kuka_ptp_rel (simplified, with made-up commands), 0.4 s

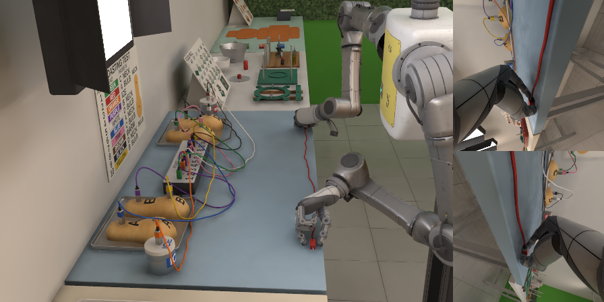R joints 34 89 -117 116 -26 -81 96, 324 -632 13, 0 -82 -57, 100 0 0, 10, tips 15 32 134, 16 70 136, 7 47 80, -11 44 71. L joints -16 8 -57 111 -71 -100 21, 314 176 12, 1 82 -58, -100 2 0, 11, tips 15 -31 135, 16 -70 136, 7 -47 80, -11 -44 71. Torso joints 806. Base. Camera 355 1358 801, 13 -90 -41, -99 -12 -5

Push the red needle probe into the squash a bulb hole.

R: GRIP(0.3)
R: SET_thumb({thumb_x 1.3, thumb_y 6.1, thumb_z 0.0})
R: SET_index({index_x 0.5, index_y -6.7, index_z 0.2})
L: GRIP(0.0)
L: SET_thumb({thumb_x 1.1, thumb_y -5.9, thumb_z 0.2})
L: SET_index({index_x 1.0, index_y 5.7, index_z 0.4})
